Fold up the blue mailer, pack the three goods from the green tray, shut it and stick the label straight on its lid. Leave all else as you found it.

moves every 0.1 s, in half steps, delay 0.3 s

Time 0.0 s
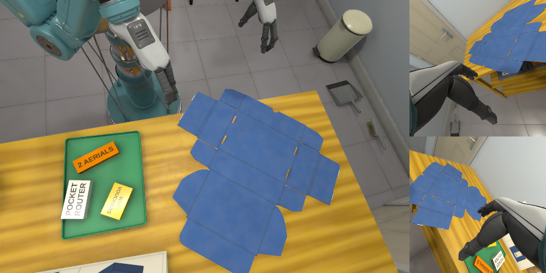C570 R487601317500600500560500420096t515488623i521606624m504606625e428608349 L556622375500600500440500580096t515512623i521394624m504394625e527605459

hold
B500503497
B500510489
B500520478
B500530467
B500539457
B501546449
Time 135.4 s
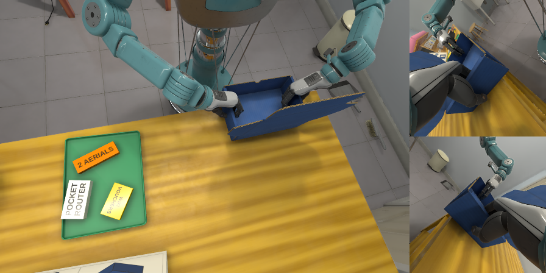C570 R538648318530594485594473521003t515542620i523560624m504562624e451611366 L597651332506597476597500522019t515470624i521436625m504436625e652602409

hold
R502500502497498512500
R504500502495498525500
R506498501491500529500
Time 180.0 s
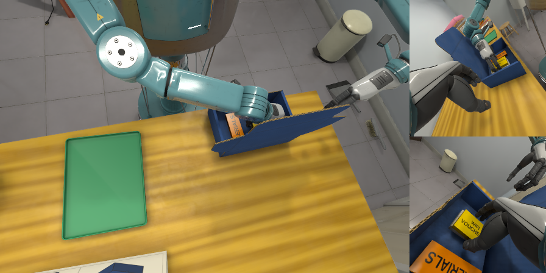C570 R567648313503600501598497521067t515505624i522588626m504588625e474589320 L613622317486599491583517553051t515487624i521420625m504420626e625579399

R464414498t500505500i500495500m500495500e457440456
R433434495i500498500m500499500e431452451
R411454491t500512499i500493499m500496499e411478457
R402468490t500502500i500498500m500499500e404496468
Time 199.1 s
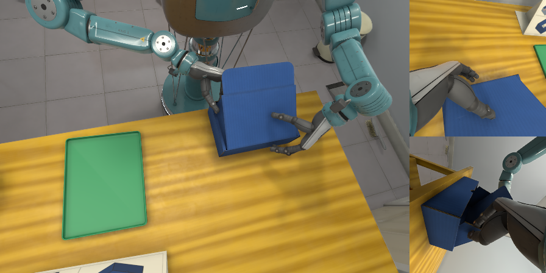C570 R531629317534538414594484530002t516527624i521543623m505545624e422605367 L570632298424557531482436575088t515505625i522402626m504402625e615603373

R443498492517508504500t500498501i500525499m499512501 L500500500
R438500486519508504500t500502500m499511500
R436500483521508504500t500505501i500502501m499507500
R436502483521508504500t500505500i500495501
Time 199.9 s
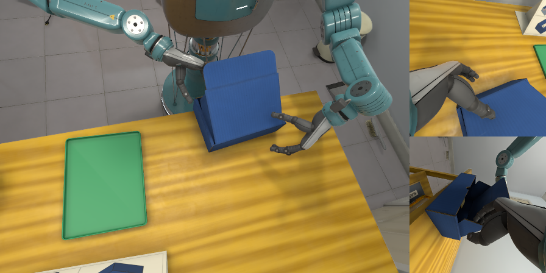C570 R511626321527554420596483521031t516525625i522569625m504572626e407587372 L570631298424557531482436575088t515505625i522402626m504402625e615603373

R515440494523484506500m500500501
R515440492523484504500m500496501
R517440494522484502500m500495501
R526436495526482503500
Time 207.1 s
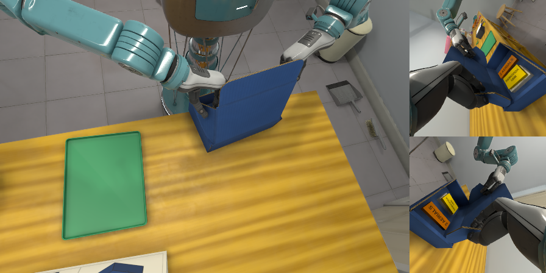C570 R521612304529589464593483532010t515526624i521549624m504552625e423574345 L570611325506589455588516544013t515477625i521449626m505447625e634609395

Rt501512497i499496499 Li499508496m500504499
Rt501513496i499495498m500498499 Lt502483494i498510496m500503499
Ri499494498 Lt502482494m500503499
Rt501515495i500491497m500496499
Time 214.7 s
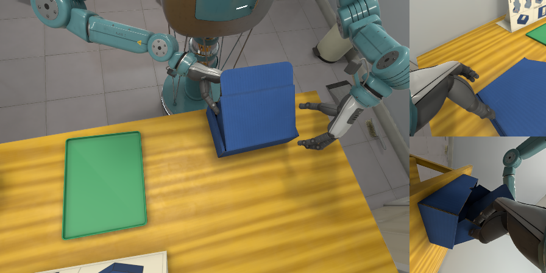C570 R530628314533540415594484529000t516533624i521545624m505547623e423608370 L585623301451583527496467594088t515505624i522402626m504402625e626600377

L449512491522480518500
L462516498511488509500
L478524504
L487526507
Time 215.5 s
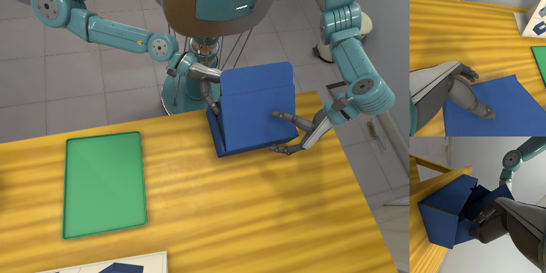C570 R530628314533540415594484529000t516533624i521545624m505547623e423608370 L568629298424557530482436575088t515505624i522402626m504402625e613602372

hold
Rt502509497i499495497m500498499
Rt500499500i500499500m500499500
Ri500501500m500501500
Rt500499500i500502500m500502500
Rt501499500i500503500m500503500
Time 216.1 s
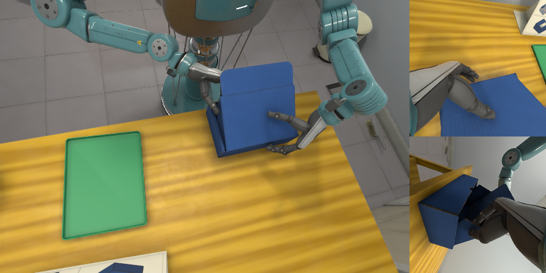C570 R530628314533540415594484529000t516532624i521545623m505547623e423608370 L567631298424557530482436575088t515505624i522402626m504402625e613604373

Rt501499499i501508501m500504500
Rt501494500i502518501m500514501
Rt500489500i500521501m500515501
Ri500517501m500515502
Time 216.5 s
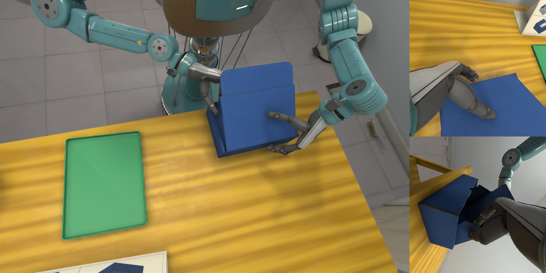C570 R530628314533540415594484529004t516528624i521545624m505549623e423608370 L567631298424557530482436575088t515505624i522402626m504402625e613604373

Rt499497500
Rt499503500
Rt500505500i499502500
Rt500505500
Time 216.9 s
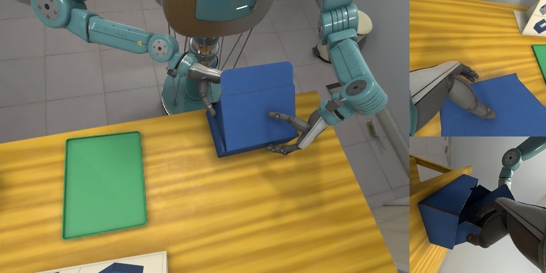C570 R530628314533540415594484529032t516519624i522566625m504566625e423608370 L567631298424557530482436575088t515505624i522402626m504402625e613604373

hold
hold
R492490519
R484482538
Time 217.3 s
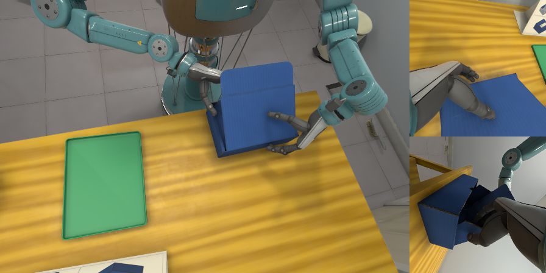C570 R530628314533540415594484529030t515524624i521569625m504568625e423608370 L567631298424557530482436575088t515505624i522402626m504402625e613604373

R481478546
R478480542
R464488522508504501500
R446496500516506502500
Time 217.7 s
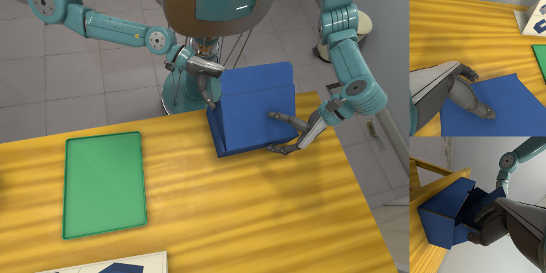C570 R528626319533540415594484529029t515525624i521569625m504568625e421607372 L567631298424557530482436575088t515505624i522402626m504402625e613604373

R436500487521508504500
R436500483521508504500
R438502482519508504500
R442498486521506504500t500496500i500503500m500504500
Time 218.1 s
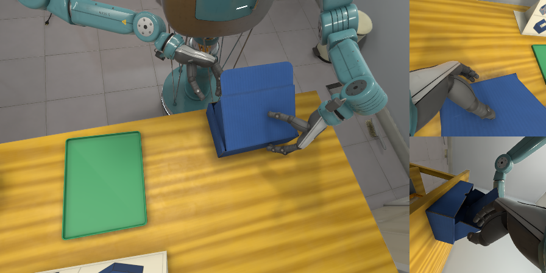C570 R519624322530547417595483525029t515525624i521569625m504568625e414601376 L567631298424557530482436575088t515505624i522402626m504402625e613604373

R469476489521498504500t500491500i500509500m500509500
R499452492521488504500t500489500i500511500m500511500e494434460
R515440492523484506500i500508500e502450458
R517436494525482505500
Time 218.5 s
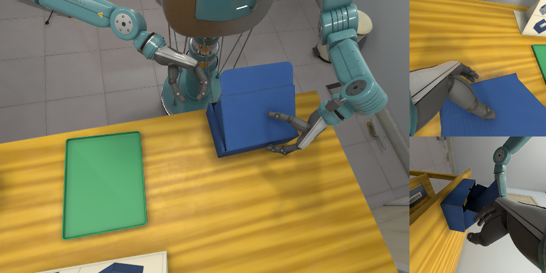C570 R506624320525560424597482518033t515523624i521571625m504571626e406586376 L567631298424557530482436575088t515505624i522402626m504402625e613604373

R518434496524480503500
R520434496524480503500
R534430498528478503500
R551426503535474504500
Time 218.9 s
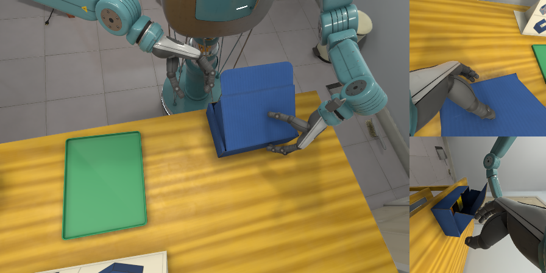C570 R509612318531572438595482526051t515514624i521580625m504580626e405574367 L567631298424557530482436575088t515505624i522402626m504402625e613604373

R569438509539470506500
R586460515539470506500
R597478520539470506500
R599486522539472506500e617510423
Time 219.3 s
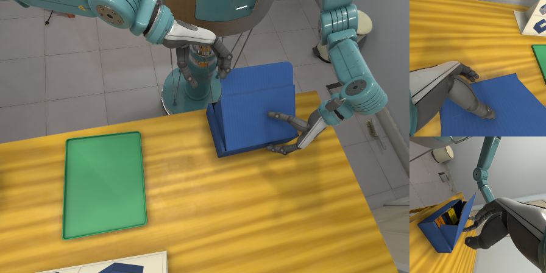C570 R518597319537584461590478538052t515514624i521580625m504580626e412574356 L567631298424557530482436575088t515505624i522402626m504402625e613604373

R599494522533474507500
R599502522527478505500
R599512524518486502500
R597516528
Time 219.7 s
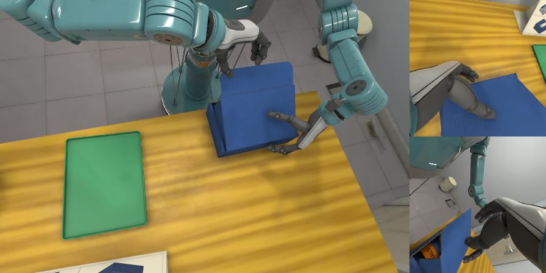C570 R538593324538592494581470550052t515514624i521580625m504580626e435579337 L567631298424557530482436575088t515505624i522402626m504402625e613604373

R571514523
R533506511
hold
hold
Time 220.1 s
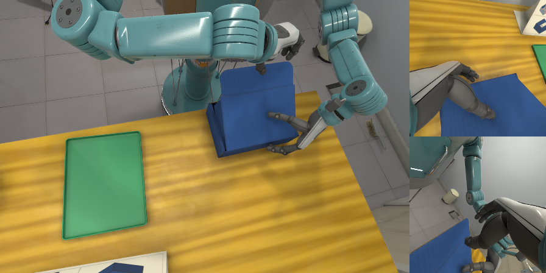C570 R558595331536593508577466553052t515514624i521580625m504580626e457581329 L567631298424557530482436575088t515505624i522402626m504402625e613604373

R498502502498500500500
R495520515496496502500
R493538529494492505500e492506503 L500500502
R492548537495490507500
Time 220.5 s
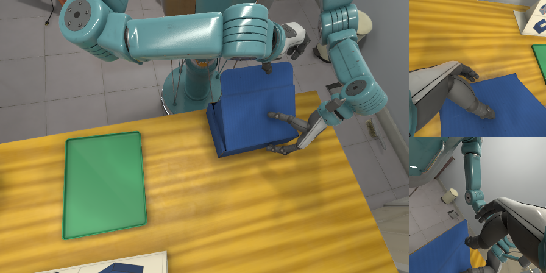C570 R560596331536593507577466553052t515514624i521580625m504580626e461581329 L567631298424557530482436575088t515505624i522402626m504402625e613603373

R494550539493490509500 L502500502
R494560541484484516500 L502500504
R495568545474478523500
R494570541472480525500
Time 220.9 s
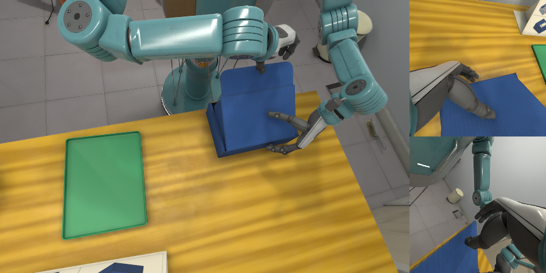C570 R559604337532595506576471559052t515514624i521580625m504580626e459583329 L567631298424557530482436575088t515505624i522402626m504402625e613604373

R495570533474486523500
R497570526476492519500t501499501
R498572522476494519500
R498574516474498519500
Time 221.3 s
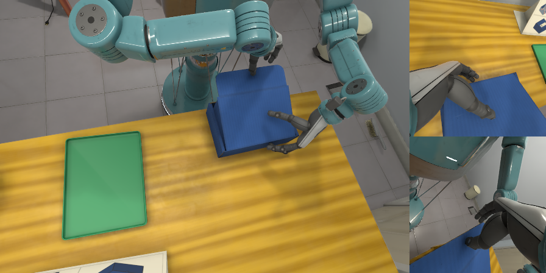C570 R557618345517598492570494571052t514514624i521580625m504580626e464584329 L567631299424557530482436575088t515505624i522402626m504402625e614604373

R499572512472502517500
R503568506462510520500t502500500
R508562499452518525500t502500500
R513552489454528521500
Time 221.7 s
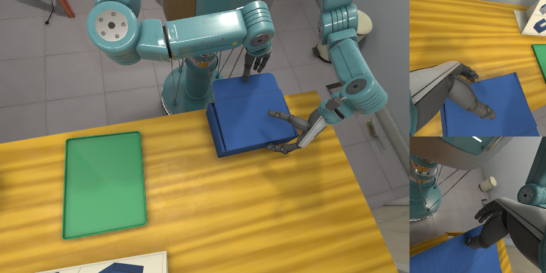C570 R556633348504596473567517572052t514513625i521580625m504580626e470585329 L567631299424557530482436575088t515505624i522402626m504402625e614604373

R512546481463532514500
R504532481481520506500t502502500
R499514488494508501500t503503500
hold
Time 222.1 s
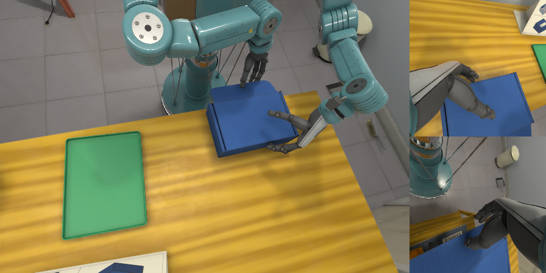C570 R558644347483583446571548552054t514511625i521580625m504580626e483587331 L567631299424557530482436575088t515505624i522402626m504402625e614604373

R498506496t503503500
R499506494
R500506484500506500500t503504500e500496498
R503506474496512498500t502504500e504496500
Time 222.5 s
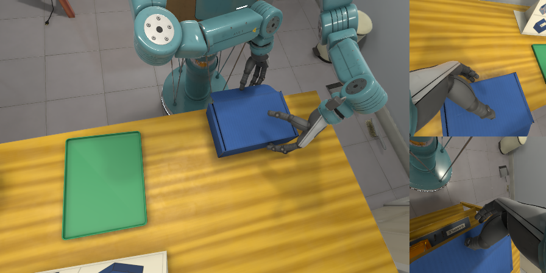C570 R558646345478578442573553544054t515512624i521580625m504580626e488588332 L567631299424557530482436575088t515505624i522402626m504402625e614604373

R505504471496512498500
R505498473500508498500t499502500
R504492477500504498500t498502500
R502488480500504498500t497501500m499499500
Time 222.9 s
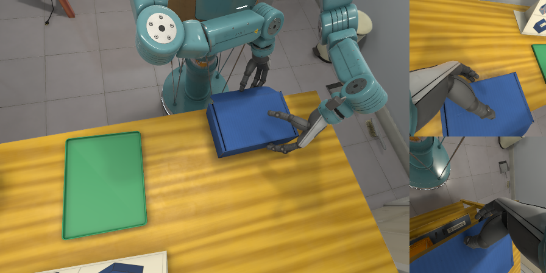C570 R558647343475577441575554538052t518514624i521580625m505580626e489587332 L567631299424557530482436575088t515505624i522402626m504401625e614604373

R502482482t496500500 Lm498505501
R502476482t496499500m498497499 Lm498507501
R500468482m498496499 Lm497509501
R500464482t496498500m497495499 Li499500500m497511501
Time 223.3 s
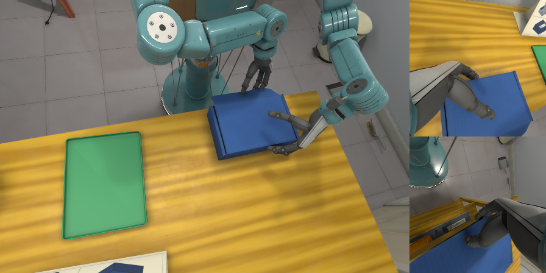C570 R559645340473577441576554536051t518516624i521580625m506583626e489587332 L567631298424558530482437576091t515505624i522402626m506396624e614604373

R500474484m497494500 Li499501500m496512502
Rt496498500m497494500 Lm496514502
Rm498494500 Lm496515502
Rt497499500 Lm497515501
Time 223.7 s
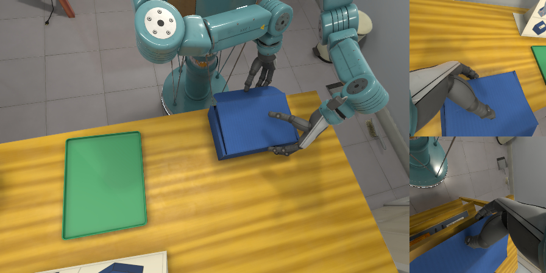C570 R559639339474577441576554536052t516515624i521580625m505583625e489584331 L567631298424558529482438576092t515505625i521401625m506395624e614604373

Lm497516501
Lm497516500
Rt498502500 Lm497517500
hold
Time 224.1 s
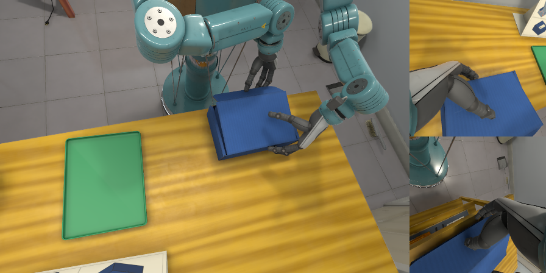C570 R559639339473576441576554535054t515512624i521580625m504580625e489583331 L567631298424558529482438576090t515505625i521402625m505397625e614604373

R501498490t498503500 Lm498515500
Rt498504500
Rm499498499
Rt498505500 Lm498514501
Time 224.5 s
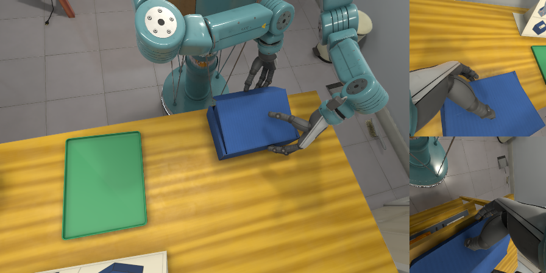C570 R559639339472576441576555535054t515511624i521580625m504579625e490583331 L567631298424558529482438576088t515505625i521402625m504401625e614604373

R501490490t498505500m499499500
R503476488504498496500t498506500m499499500
R504464481m499499500
R504462477502500496500
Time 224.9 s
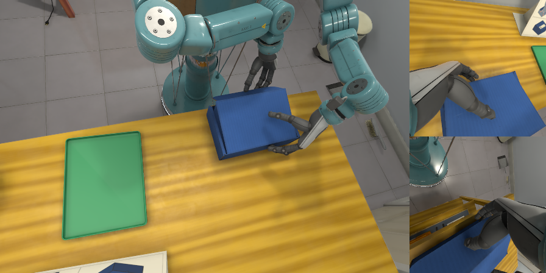C570 R559639339472576441576555535054t515511624i521580625m504579625e490583331 L567631298424558529482438576088t515505625i521402625m504402625e614604373

R506466477502502496500t497506500
R507472475500506496500t497507500
R506478477503506488500
R506484479511504473500 Lm499513500
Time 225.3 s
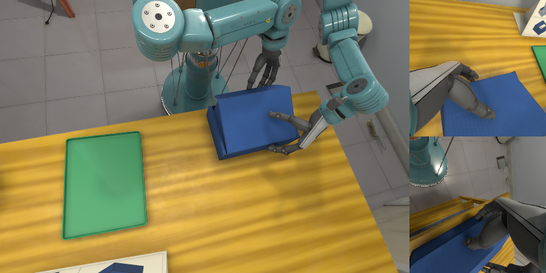C570 R559632336473576441576555535054t515512625i521580625m504580625e489580330 L567631298424558529482438576088t515505625i521402625m503402625e614604373

R502490482518498460500t500508500
R498494484521490454500t500508499 Lm500512500
R499494486520482456500t500507499
R497494486516474462500 Lm501509500
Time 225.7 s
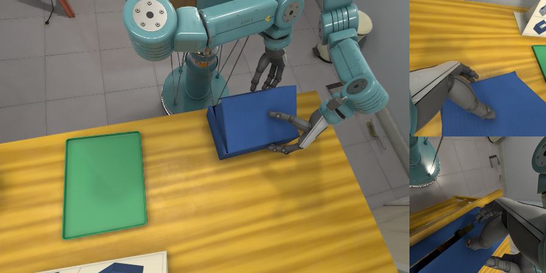C570 R561629333479580445583545534053t513512625i521580625m504581625e486579329 L568631298424558530482437576088t515505624i521402625m502403626e614604373

R497494488511476473500t498501500m500499500 Lm501507500
R497496492506486483500m501501500 Lm501506500
Rt497498500 Lm501505500
Rt497498500 Lm501504500
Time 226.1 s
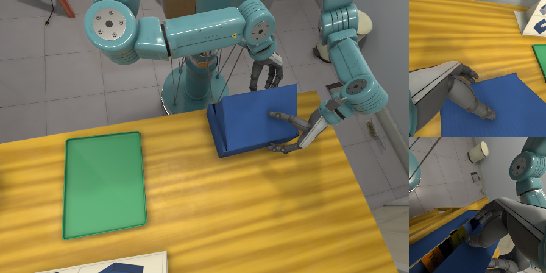C570 R561628332508588454585517549046t516519624i521580625m503579625e469584329 L567631299424558530482437575086t515505624i521402625m503406626e614604373

Rt497497500 Lm501503500
R500502498t497496500 L498500504498500498500
R498510502t497495500 L499502508490498497500m501502500
R499518506t497495500 L499506510481498496500m501501499
R497520508t497494500 L499508510479498496500m501500499
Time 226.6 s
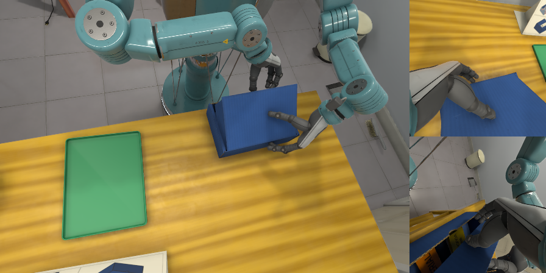C570 R561628331514589456584513552047t516518624i521580625m504580625e465585330 L567631299424557530482436575086t516505625i521402625m504406626e614604373

R497520506t497494500 L497510510479500494500t498500500
R497518506t497494500e496504502 L497512510479500494500t497499500m500498500
R497512508t497494500 L497510508483500496500m499496500
R495502515 L497508506t496499499
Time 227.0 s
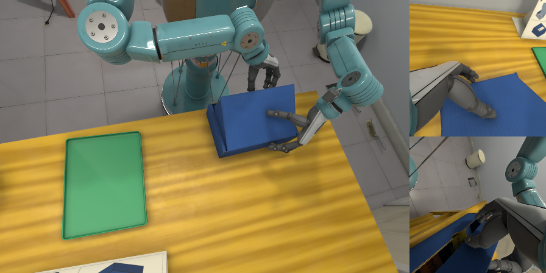C570 R561631333514589456584513552049t515516624i521580625m504580625e465587331 L568632300425562523479445581086t517505625i521402625m505406625e616608378

R494494519 L496508504494500499500t495499499
R494490521 L496508504490500497500
R488486517504506500500t501501500 L497512506483500496500t495499500
R476480502510522497500t502503500 L497512508481500494500
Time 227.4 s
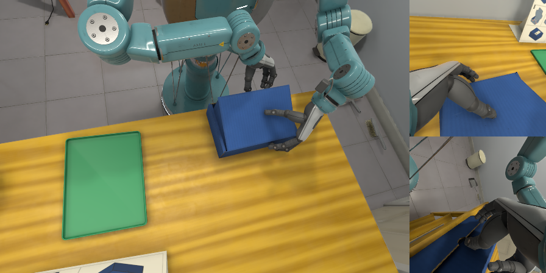C570 R560634336514589456584513552053t515512624i521580625m504580625e464589331 L567633301427566516478455586088t517505624i521402625m504402625e617611382

R469474489514536497500 L499512508481500494500t495498501
R464472484516540496500 L499514506483500494500t494498500
R464472484515540494500t501501500 L499514506483500496500
R464474484515540494500 L499512506481502496500
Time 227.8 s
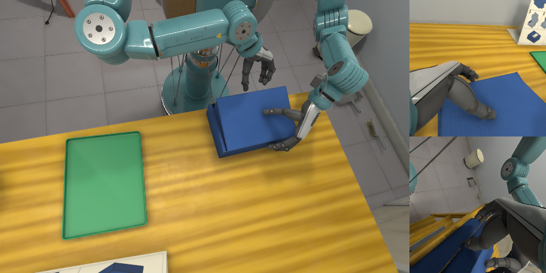C570 R557632339512590458588510547054t514511624i521580625m504580625e461589332 L567635301428569509477463590088t517506624i521402625m504402625e618614386

R462474484515540494500 L499512506481502494500t494498500
R462474482516540496500 L499512506479500494500
R468480485512532497500 L499512506483500496500
R483490492506516497500 Lt494499500
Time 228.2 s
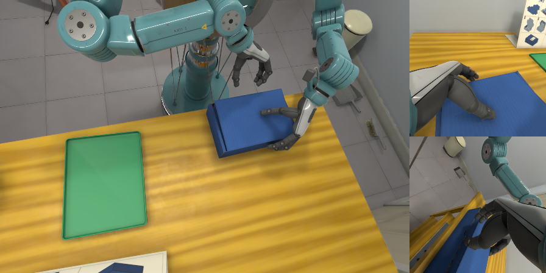C570 R549626336504594466598503520053t515513624i521580625m504580625e454589333 L567636302430572501476475594088t516505624i521402625m504402625e619617391

R496498498502504500500
L500508502498500498500t494500500
hold
hold
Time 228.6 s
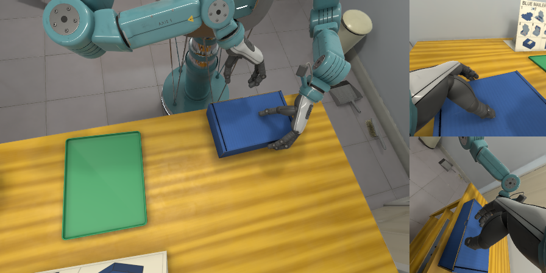C570 R543622334500596474600499498053t515513624i521580625m504580625e448589335 L567637303432573494475485596087t516504625i521402625m504402625e619619395

Lt493500499
Lt493501499
hold
R502498500 Lt492501499
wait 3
